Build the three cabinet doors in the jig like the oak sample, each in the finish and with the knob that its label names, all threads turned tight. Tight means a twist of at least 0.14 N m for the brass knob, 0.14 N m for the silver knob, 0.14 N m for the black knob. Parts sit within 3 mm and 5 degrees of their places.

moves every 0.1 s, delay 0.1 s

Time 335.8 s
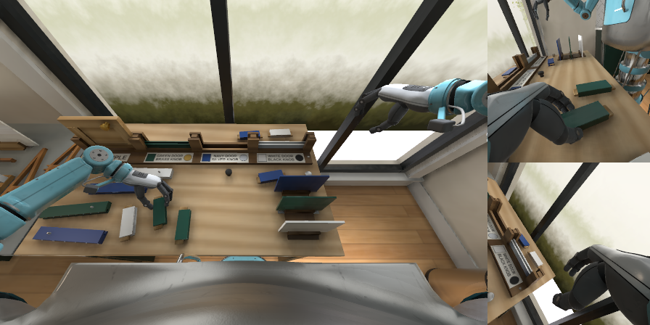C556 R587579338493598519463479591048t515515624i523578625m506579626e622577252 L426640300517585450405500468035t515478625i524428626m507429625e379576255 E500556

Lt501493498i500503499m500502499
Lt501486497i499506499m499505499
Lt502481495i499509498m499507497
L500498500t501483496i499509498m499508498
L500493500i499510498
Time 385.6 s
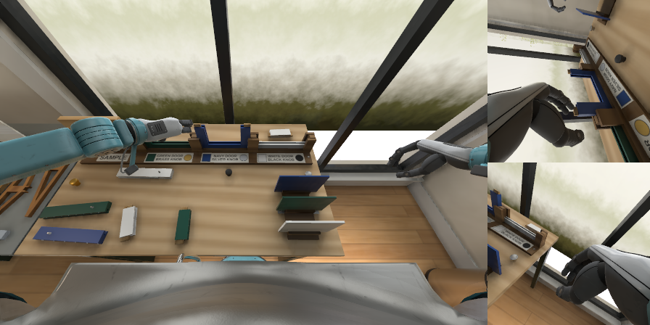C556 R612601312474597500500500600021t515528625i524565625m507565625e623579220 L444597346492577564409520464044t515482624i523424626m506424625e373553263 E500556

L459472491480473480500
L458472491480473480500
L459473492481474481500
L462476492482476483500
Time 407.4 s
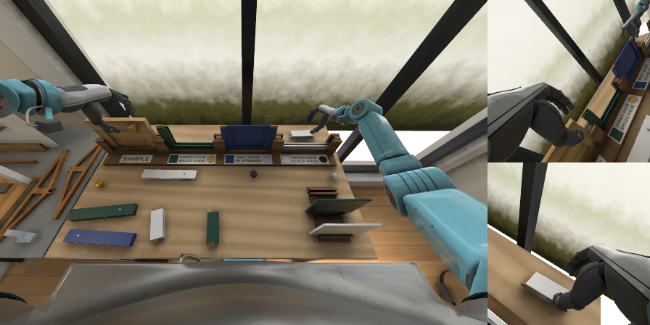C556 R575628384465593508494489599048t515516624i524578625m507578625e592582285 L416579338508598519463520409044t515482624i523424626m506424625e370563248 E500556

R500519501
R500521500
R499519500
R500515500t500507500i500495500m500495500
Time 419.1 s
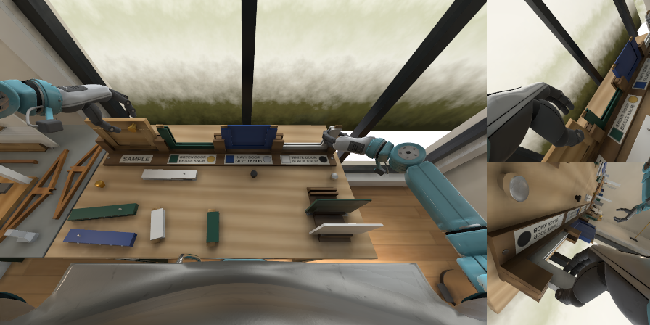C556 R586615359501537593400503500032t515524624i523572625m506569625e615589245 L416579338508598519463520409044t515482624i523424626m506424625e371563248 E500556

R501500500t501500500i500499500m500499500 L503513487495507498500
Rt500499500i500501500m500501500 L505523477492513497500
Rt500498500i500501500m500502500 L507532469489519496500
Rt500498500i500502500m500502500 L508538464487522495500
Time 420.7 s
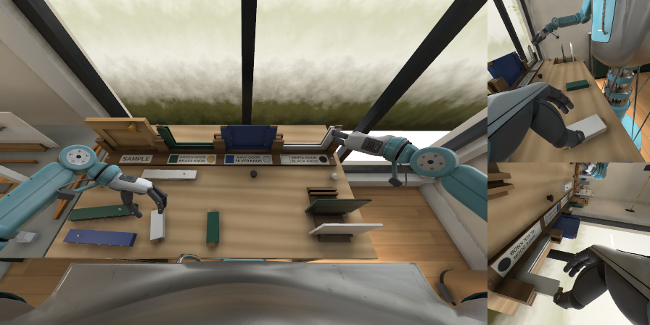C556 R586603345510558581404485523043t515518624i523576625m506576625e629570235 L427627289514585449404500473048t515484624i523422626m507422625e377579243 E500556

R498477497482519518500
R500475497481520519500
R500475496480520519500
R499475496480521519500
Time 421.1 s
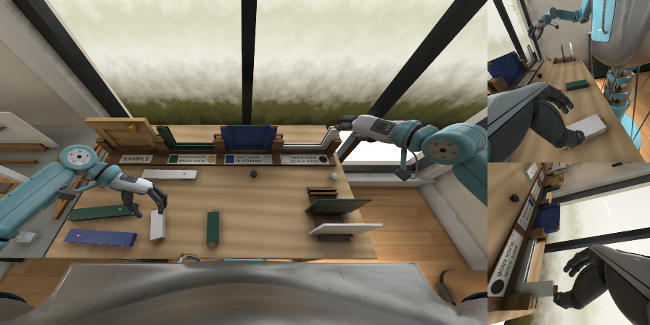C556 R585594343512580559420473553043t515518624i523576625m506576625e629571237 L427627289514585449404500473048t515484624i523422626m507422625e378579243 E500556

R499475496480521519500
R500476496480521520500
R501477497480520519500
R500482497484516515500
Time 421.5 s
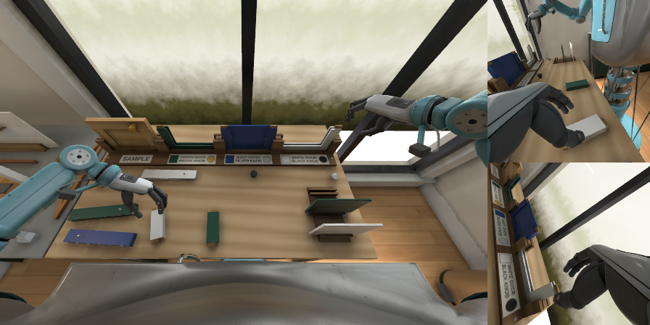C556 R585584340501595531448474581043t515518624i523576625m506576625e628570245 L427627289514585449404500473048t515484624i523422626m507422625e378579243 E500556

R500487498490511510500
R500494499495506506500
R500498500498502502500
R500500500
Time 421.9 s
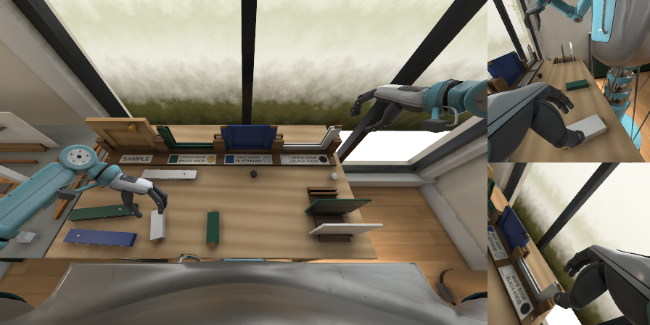C556 R584580339492598519463479591043t515518624i523576625m506576625e628568250 L427627289514585449404500473048t515484624i523422626m507422625e378579243 E500556

hold
hold
L500505500
L499510500
L499517500
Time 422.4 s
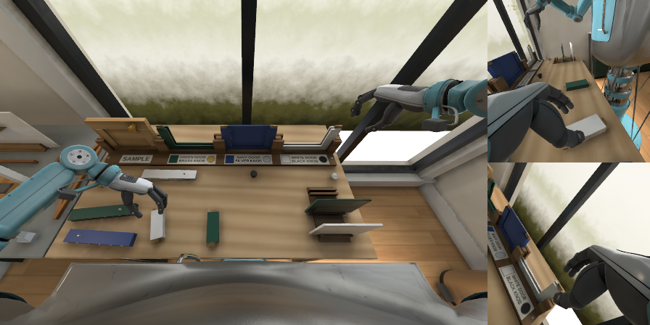C556 R584580339492598519463480591043t515518624i523576625m506576625e628567250 L427628289514585449404500473048t515484624i523422626m507422625e378579243 E500556

L500522500500500499500
L500521500
L500518500t500497500i500504500m500503500
L500513501t500495500i500506500m500505500
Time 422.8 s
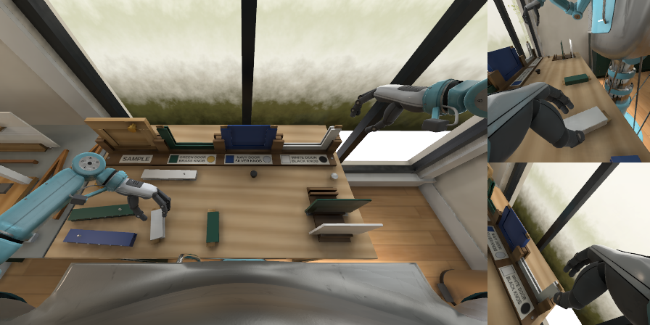C556 R584580339492598519463480591043t515518624i523576625m506576625e628567250 L427636289515585449404501473048t515484624i523422626m507422625e380583243 E500556

L500508501t500495500m500505500
L500504500t500496500i500507500m500505500
Lt500496500i500507500m500505500
Lt500500501i500507500m500505500
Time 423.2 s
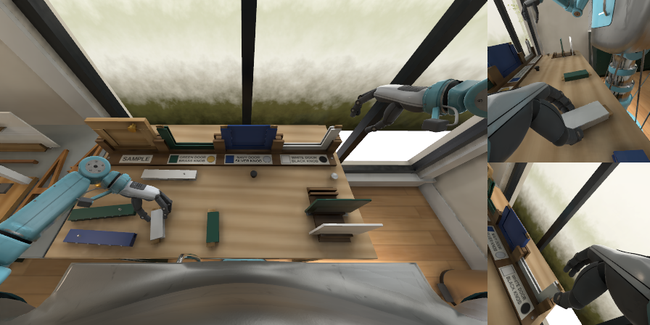C556 R584580339492598519463480591043t515518624i523576625m506576625e628567250 L427640289515585449404501473038t515480624i523428626m507427625e382584243 E500556

Lt500501500i500501499m500505500
Lm500505500
Lm500505500
Lt500497500i500501500m499501500
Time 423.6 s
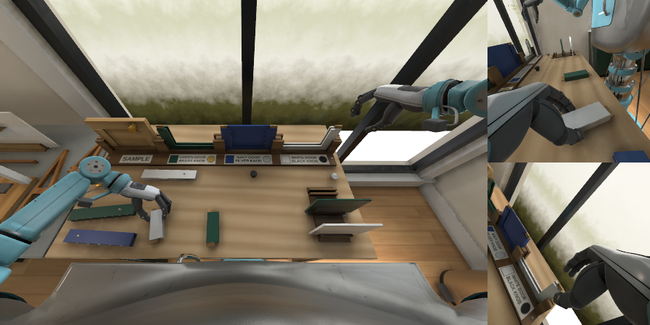C556 R584580339492598519463480591043t515518624i523576625m506576625e628567250 L427640289515585449404501473036t515481625i524430626m507431625e382584243 E500556

L499500499t501490499i500504500m499503499
L499496499t501484497i499507499m499505498
L499490500t501481496i499509498m499508497
L500481500t501488497i499507498m500506497
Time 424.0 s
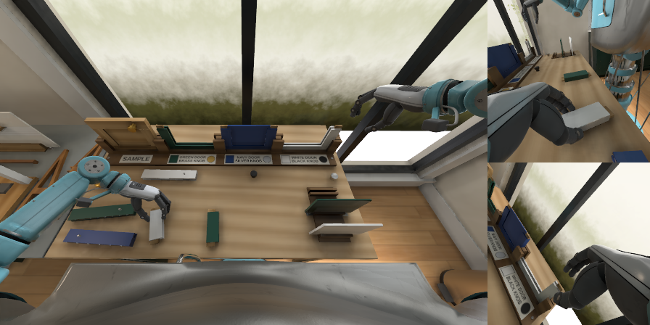C556 R584580339492598519463480591043t515518624i523576625m506576625e628567250 L427639289515585449404501473033t515479624i524430626m506432625e381584243 E500556

L500475500t501489498m500506498
L500478500
L500485500t501488498m500505499
L500492500t501486497i499507498
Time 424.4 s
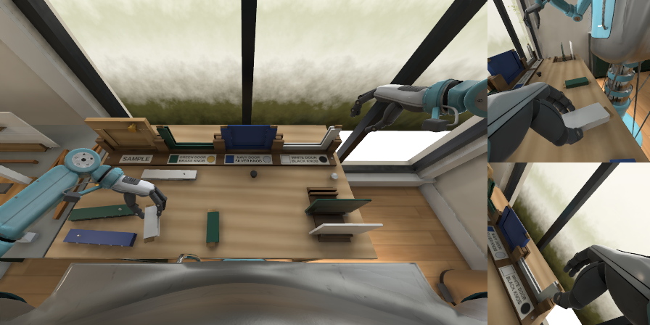C556 R584580339492598519463480591043t515518624i523576625m506576625e628567250 L427630289515585449404500473033t515479624i524431625m506433625e379580243 E500556

Lt501484497i499508498m500506498
Lt501482496i499509498m500507497
hold
Lt502483496
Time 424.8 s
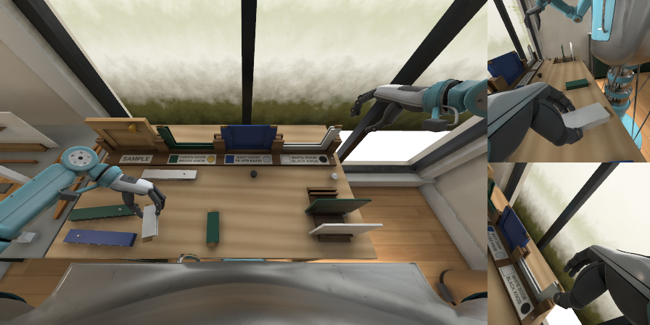C556 R584580339492598519463480591043t515518624i523576625m506576625e628567250 L427629289515585449404500473032t514479624i524431625m507433625e378580243 E500556

L501495501501500500500
L503487503503500501500
L505474507507501501500
L509458510512502502500
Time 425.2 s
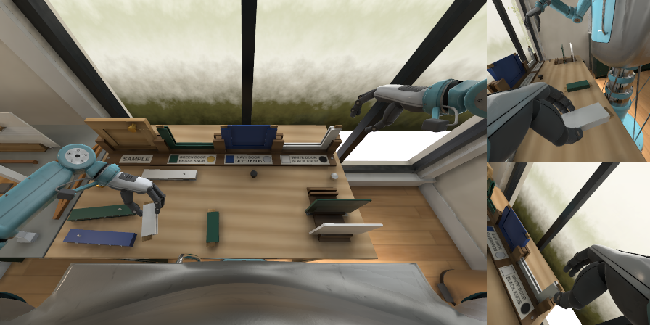C556 R584580339492598519463480591043t515518624i523576625m506576625e628567250 L428625290514586452404500473032t515479624i524431625m507433625e377579243 E500556

L511447513515502502500t501488498i499507499m499505499
L512442514516502502500
L513440514517502502500t501487497i499508498
L513440514517502502500t502485497i499509498m500507498
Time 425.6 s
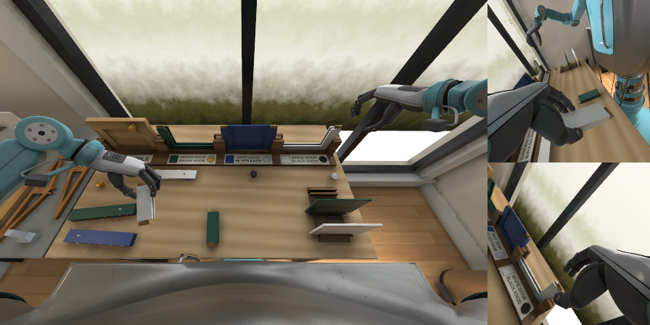C556 R584580339492598519463480591043t515518624i523576625m506576625e628567250 L432603296510595472403503476032t515479624i523431626m506433625e373571244 E500556

L513441514517502502500t502483496i499510497m500507497
L513441514517502502500
L514446517517503502500
L518454522517503502500i499509498
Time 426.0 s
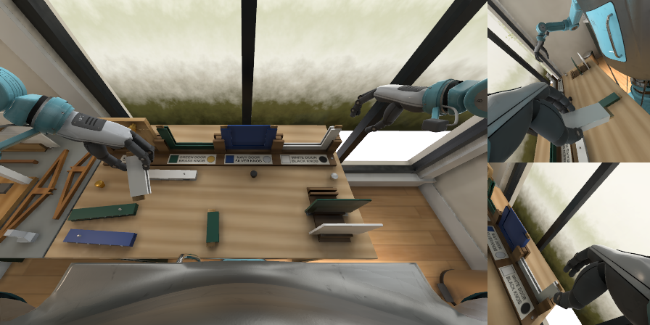C556 R584580339492598519463480591043t515518624i523576625m506576625e628567250 L438578303505600497402505480032t515479624i523431625m507433625e373565252 E500556

L524468530517503502500
L530483538518502502500
L534494544520502502500
L536499547520503502500
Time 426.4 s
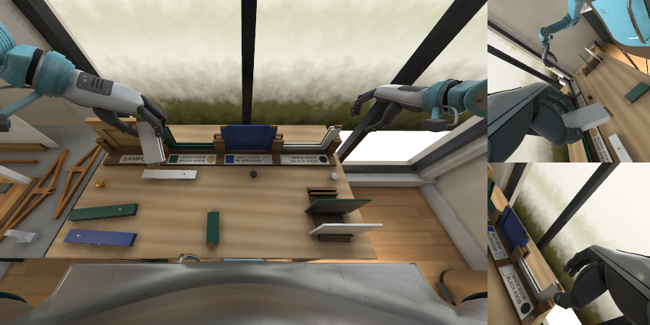C556 R584580339492598519463480591043t515518624i523576625m506576625e628567250 L448567318502598522401505486032t515479624i524431625m507433625e380564269 E500556

L537501548520503502500
L537502549520503503500
L537502549521502503500
L537503549521502502500
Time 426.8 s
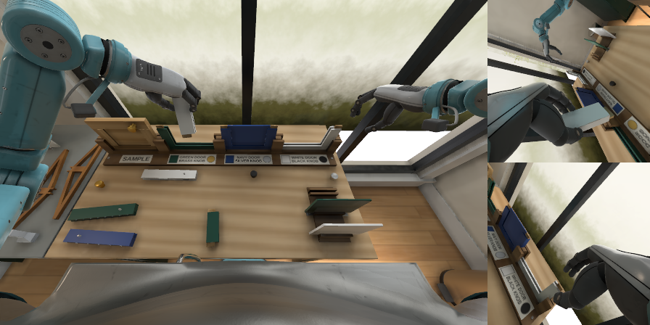C556 R584580339492598519463480591043t515518624i523576625m506576625e628567250 L464566339500588548400504492032t515479624i524431625m507433625e393567283 E500556

L537503549520503502500
L536504549520503503500
L536503548520503503500
L534504546520503502500
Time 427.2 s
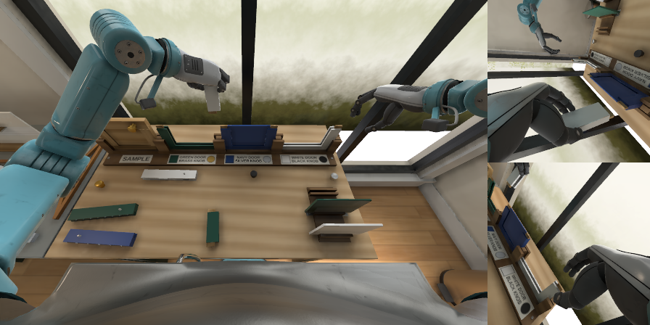C556 R584580339492598519463480591043t515518624i523576625m506576625e628567250 L480566360499571571400502496032t515479624i524431625m507433625e406569292 E500556

L528503539517502502500
L520503528512501501500
L511503516507501500500
L504503507
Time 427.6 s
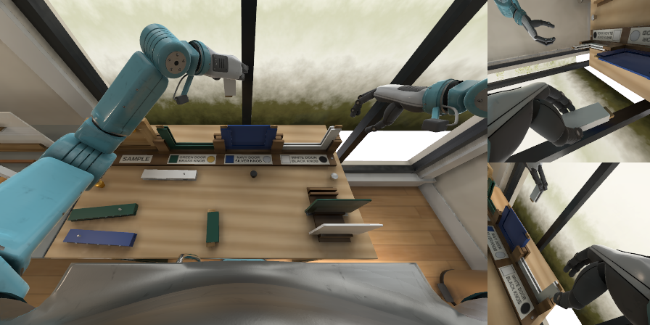C556 R584580339492598519463480591043t515518624i523576625m506576625e628567250 L490566375500555584400500500032t515479624i524431625m507433625e417570297 E500556

Lt501489498i499507498m500504499
hold
hold
hold
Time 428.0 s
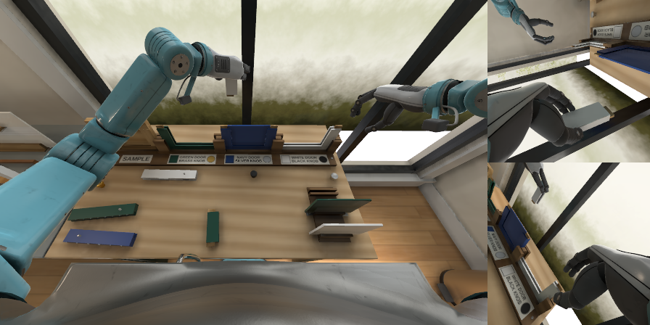C556 R584580339492598519463480591043t515518624i523576625m506576625e628567250 L491567376500553585400500500032t515479624i523431625m507433625e418571297 E500556

hold
L499500500
hold
L499500500
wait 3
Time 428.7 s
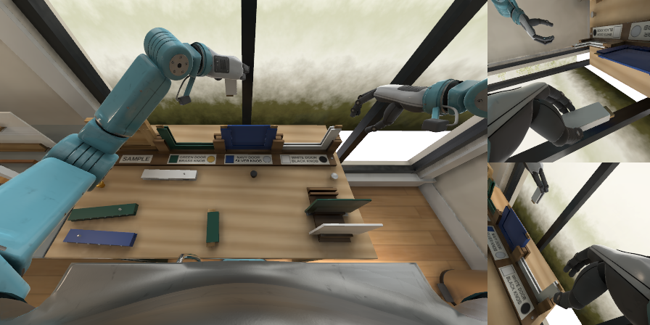C556 R584580339492598519463480591043t515518624i523576625m506576625e628567250 L491567376500553585400500500032t515479624i523431625m507433625e418571297 E500556

R500497500 L500497500
R500490499e502487498 L500490499e500489499
R500482499e503475496 L500481499501500500500e499477498
R500475499e502469497 L500474499e498470497
R500474499e501471499 L500474499e499469498
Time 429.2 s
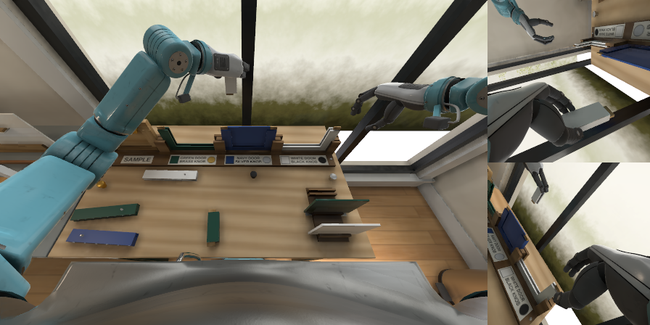C556 R584579339492598519463480591043t515518624i523576625m506576625e629566250 L491566377500553585400500500032t515479624i523431625m507433625e418570297 E500556

R500476501e501473499 L500477501e499470498
R500482501e500476498 L500482501e500474497
R500490501e500482497 L500490501e500482497
Re501491498 L500498500499500500500
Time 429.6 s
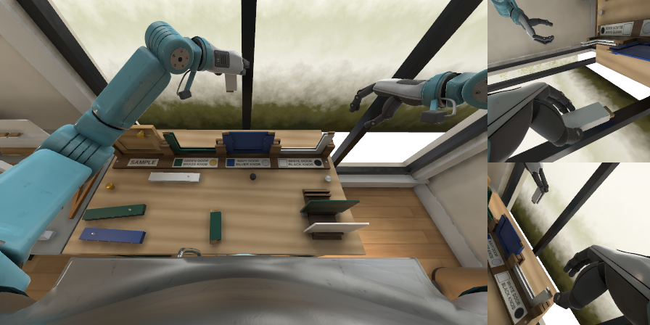C556 R584579342492598519463480591043t515518624i523576625m506576625e629564253 L491565380500553585400500500032t515479624i523431625m507433625e417567299 E500556

hold
hold
hold
hold
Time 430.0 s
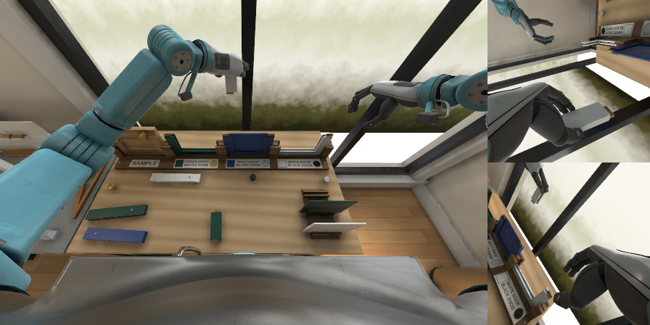C556 R584580343492598519463480591043t515518624i523576625m506576625e629563252 L491567381500554584400500500032t515479624i523431625m507433625e417567299 E500556

hold
B498493500
B493482499
B489469499
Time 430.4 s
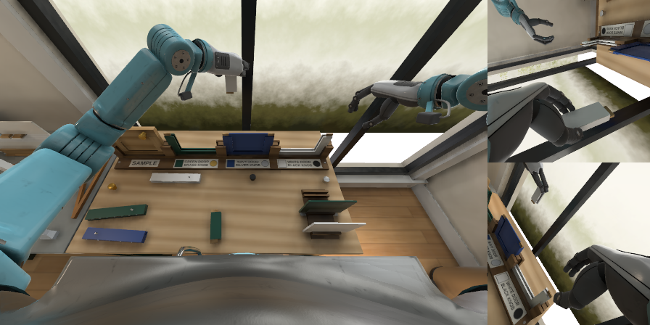C556 R585579343492598519463480591043t515518624i523576625m506576625e630563252 L491567381500553585400501500032t515479624i523431625m507433625e418567299 E500556

B485457499
B482449499
B481445498
B481444498
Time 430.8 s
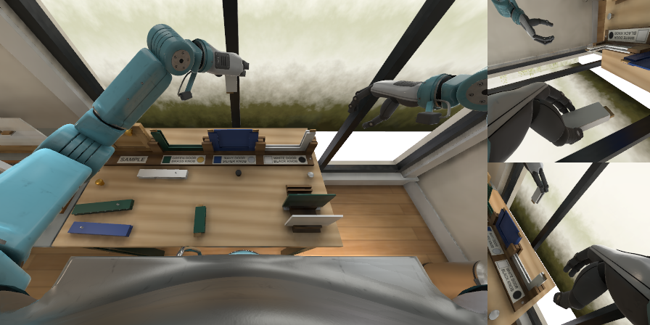C556 R584580343492598519463480591043t515518624i523576625m506576625e629563253 L491567381500553585400501500032t515479624i523431625m507433625e417567299 E500556

B481446499
B483451499
B486460499
B490471499
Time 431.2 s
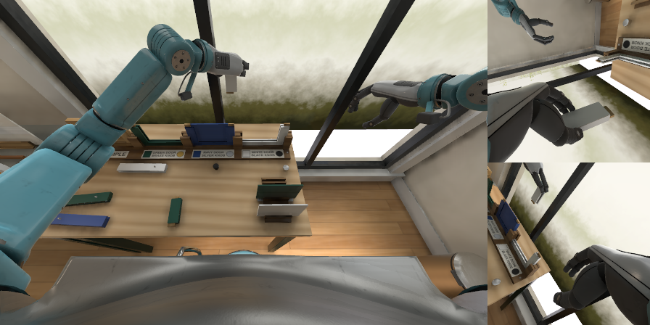C556 R584580343492598519463479591043t515518624i523576625m506576625e628563253 L491567381500553585400500500032t515479624i523431625m507433625e417567299 E500556

B494484499
hold
hold
hold
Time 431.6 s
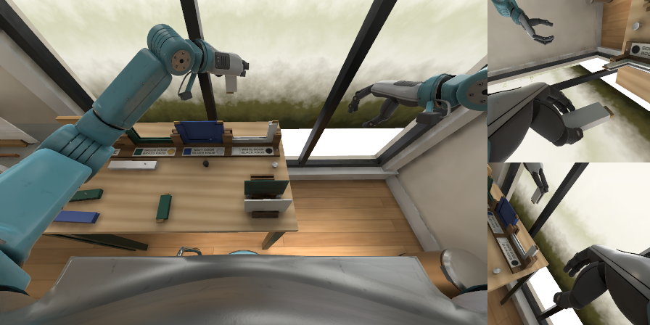C556 R584580343492598519463479591043t515518624i523576625m506576625e628563253 L490567381500553585400500500032t515479624i523431625m507433625e417567299 E500556

hold
hold
hold
Lt500488498
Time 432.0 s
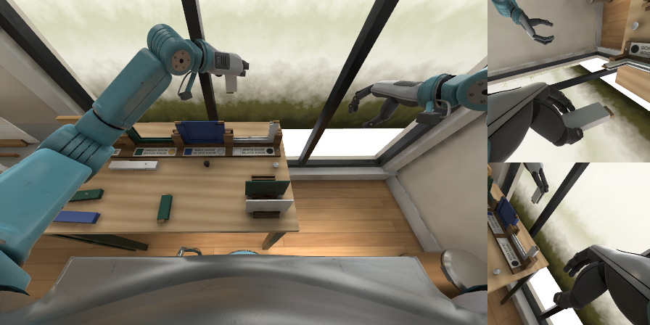C556 R584580343492598519463480591043t515518624i523576625m506576625e629563253 L491567381500553585400500500032t515479624i523431625m507433625e417567299 E500556

hold
hold
L500508500
L500519500
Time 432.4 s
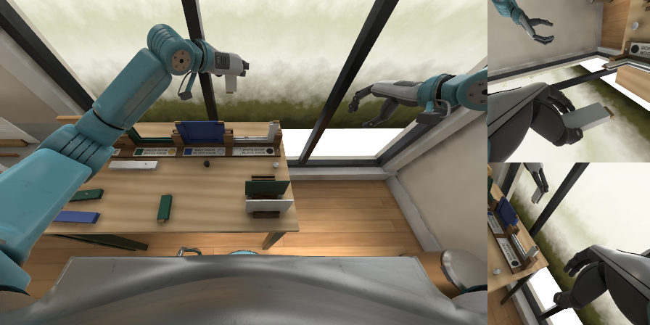C556 R584580343492598519463480591043t515518624i523576625m506576625e629563253 L491567381500553585400500500033t514479624i523431625m507433625e417567299 E500556

L499536500
L500548500
L500557500
L500559500
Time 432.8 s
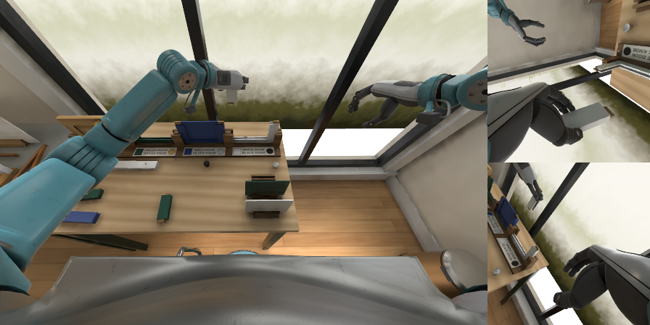C556 R584580343492598519463480591043t515518624i523576625m506576625e629563253 L491580381500553584400501500033t514479624i523431625m507433625e417573296 E500556

L500557500
L501553499
L501543499
L502531500499500500500
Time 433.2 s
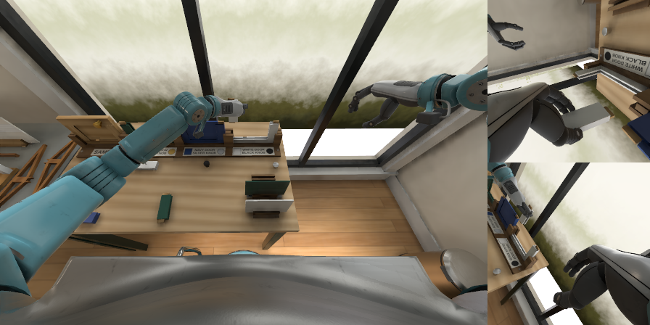C556 R584580343492598519463480591043t515518624i523576625m506576625e629563253 L491604381500553585400501500033t514479624i523431625m507433625e418583290 E500556

L502518500
L502510500499500499500
L501504500
hold
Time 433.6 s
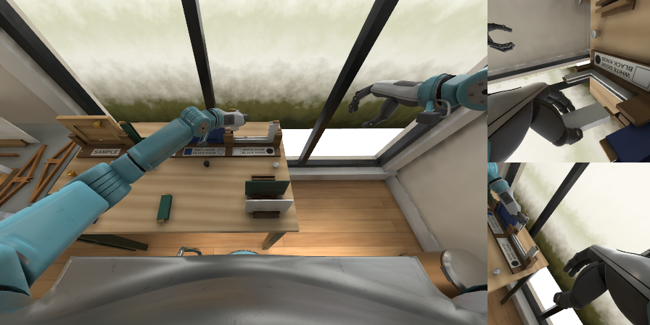C556 R584580343492598519463480591043t515518624i523576625m506576625e629563253 L491614381500554584400501500033t514479624i523431625m507433625e420585288 E500556

L500500500
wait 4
L501499500
hold
Lt502488498
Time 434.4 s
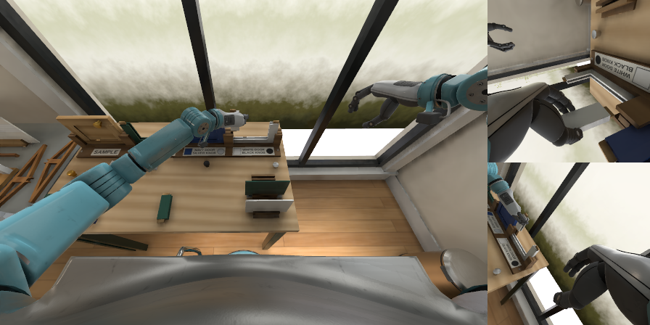C556 R584580343492598519463480591043t515518624i523576625m506576625e629563253 L492614381501554584400501500033t514479624i523431625m507433625e420585289 E500556

hold
hold
L500501500
hold
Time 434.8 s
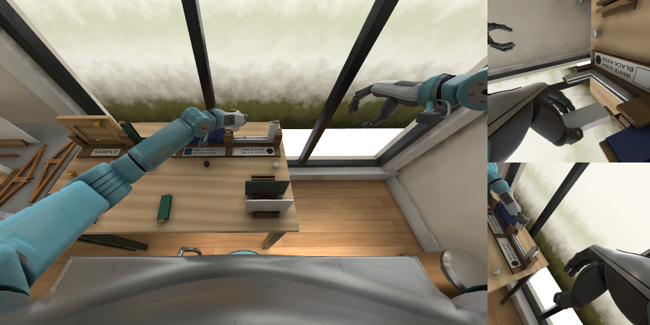C556 R584580343492598519463480591043t515518624i523576625m506576625e629563253 L492614381501554584400501500033t515479624i523431625m507433625e420585289 E500556

L500502499500499499500
L499503499
L499506500
L499509500
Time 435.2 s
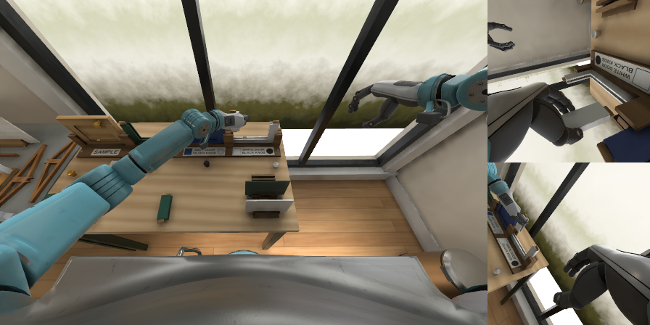C556 R584580343492598519463480591043t515518624i523576625m506576625e629563253 L492615381500554584400502499033t515479624i523431625m507433625e420586288 E500556

L501511500
L501510500
L500509500
L499508500
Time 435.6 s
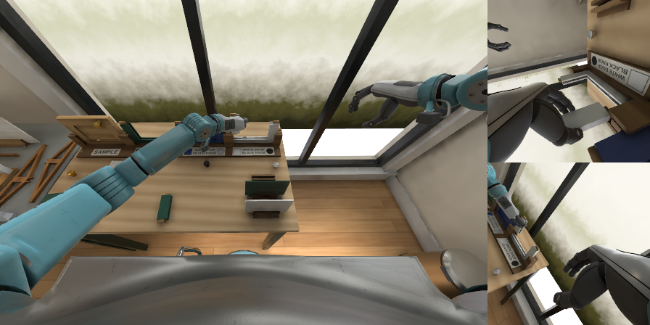C556 R584580343492598519463480591043t515518624i523576625m506576625e629563253 L492619381500554584400502499033t515479624i523431625m507433625e421587288 E500556

L500506500
L500503500
hold
hold
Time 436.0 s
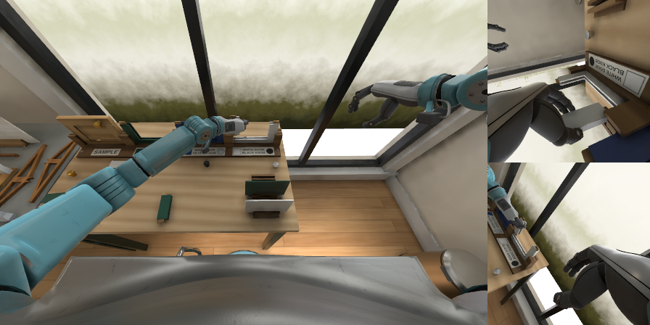C556 R584580343492598519463480591043t515518624i523576625m506576625e629563253 L492621381500554584400502499033t515479624i523431625m507433625e422587287 E500556

L498506500
L497511500498500500500
L498514500
L499512500
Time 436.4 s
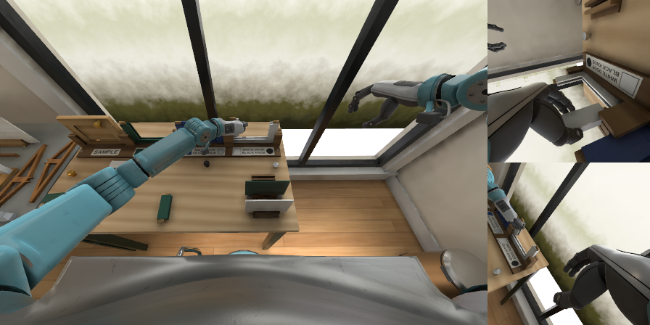C556 R584580343492598519463480591043t515518624i523576625m506576625e629563253 L491624381500556583400502499033t515479624i523431625m507433625e422587287 E500556

L499511500
L499509500
L500506500
hold
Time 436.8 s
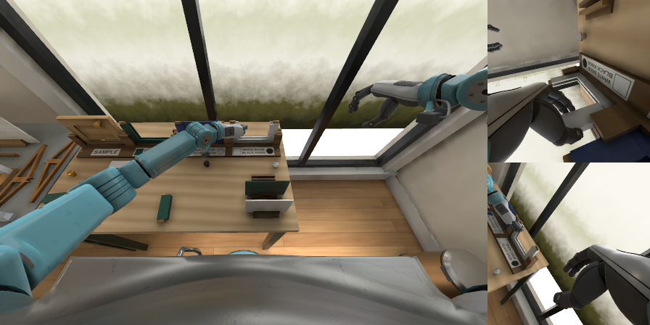C556 R584580343492598519463480591043t515518624i523576625m506576625e629563253 L491628381501556583400502499033t515479624i523431625m507433625e422587287 E500556

L500501500
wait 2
Lt501494499i500504499m500502499
Lt501500500i500501500m500501500
Lt500501500i500499500m500499500
Lt500502500i500498500m500498500
Lt500502500i500498500m500497500
L500499499t500503500i500497500m500497500
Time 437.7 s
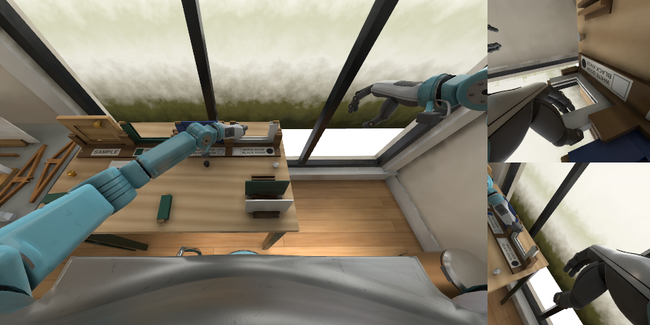C556 R584580343492598519463480591043t515518624i523576625m506576625e629563253 L491629381500556583400502499037t515481624i524429625m507431625e423587288 E500556

L500496495t500503500i500497500m500496500
L500493491t500501500i500497500
L499490483499499500500m500496500
L497487475498498499500t501500500i500497500m500496500
